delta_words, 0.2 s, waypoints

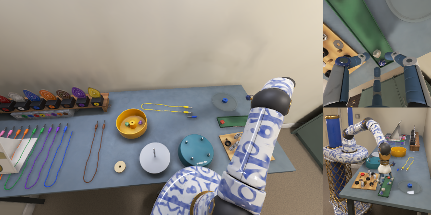R 557 679 464, -1 100 1, 86 1 50, 41, tips 0 -28 146, 25 14 146, -25 14 146. Base. Head 19 52. Camera 753, 0 79 61, 100 0 0

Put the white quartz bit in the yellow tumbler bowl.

R right 1 down 16 tipaway 0 open 1t500500500i499500500m500500500 B500500500
